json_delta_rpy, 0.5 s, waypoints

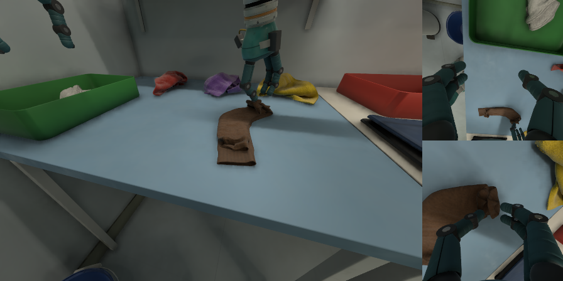R 495 -285 61, 5 -28 -96, 18 -94 28, 27, tips 0 -23 145, 12 21 147, -12 21 147. L 560 151 176, 1 0 -100, 87 -50 1, 90, tips 0 54 145, 12 -53 147, -12 -53 147. Base. Head -20 35. Camera 182 -30 175, 77 -28 -58, -34 -94 0

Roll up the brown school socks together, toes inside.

{"right": {"position": {"x": 2.0, "y": -14.8, "z": -0.1}, "rotation": {"roll": 19.1, "pitch": 3.6, "yaw": 0.3}, "thumb": {"thumb_x": 0.0, "thumb_y": 0.1, "thumb_z": 0.0}, "index": {"index_x": 0.0, "index_y": -0.4, "index_z": -0.1}, "middle": {"middle_x": 0.0, "middle_y": 0.4, "middle_z": 0.0}}, "left": {"position": {"x": 0.3, "y": 0.2, "z": -0.4}, "grip": 0.72, "thumb": {"thumb_x": 0.0, "thumb_y": 0.2, "thumb_z": 0.0}, "index": {"index_x": 0.0, "index_y": -0.5, "index_z": -0.1}, "middle": {"middle_x": 0.0, "middle_y": -0.4, "middle_z": 0.0}}, "base": {"forward": 0.2, "left": 0.0, "turn_left": 0.0}}
